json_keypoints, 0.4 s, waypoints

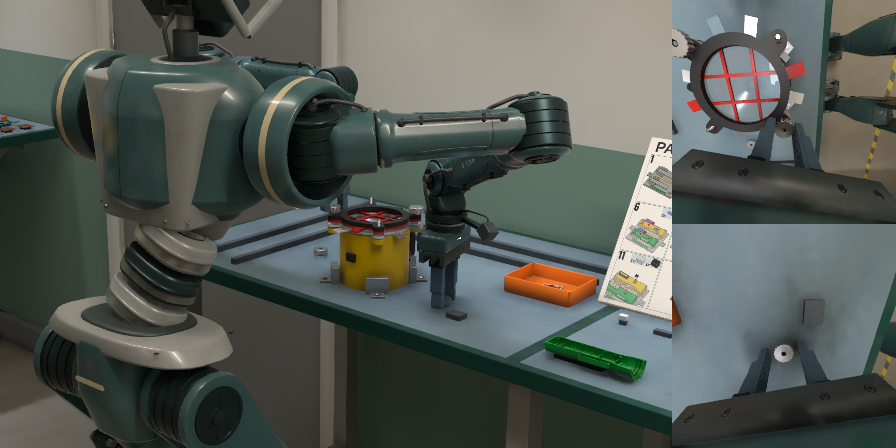R 399 -216 15, 0 0 -100, -98 -19 0, 38. L 374 4 144, 0 0 -100, -95 31 0, 24. Base. Camera -1089 -1207 659, 74 61 -28, 64 -77 1
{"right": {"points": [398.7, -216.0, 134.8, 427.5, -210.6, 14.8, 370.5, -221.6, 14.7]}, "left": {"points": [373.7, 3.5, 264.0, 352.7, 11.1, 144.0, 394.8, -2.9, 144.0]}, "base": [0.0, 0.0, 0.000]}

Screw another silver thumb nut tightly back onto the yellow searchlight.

{"right": {"points": [398.8, -216.0, 134.6, 427.6, -210.5, 14.6, 370.6, -221.5, 14.5]}, "left": {"points": [373.4, 4.6, 263.5, 360.0, 20.6, 143.5, 387.4, -10.4, 143.4]}, "base": [0.1, -0.1, 0.000]}
